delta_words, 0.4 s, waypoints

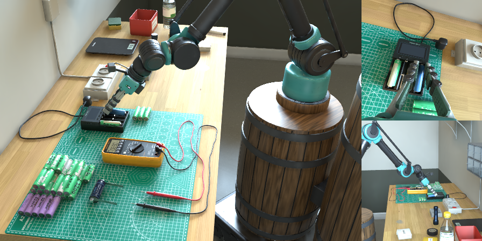R -236 762 1200, -60 80 7, 11 0 99, 17. Camera 813, 1 56 83, 100 -1 0

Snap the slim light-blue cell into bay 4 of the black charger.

R down 1 tipaway 0 open 15
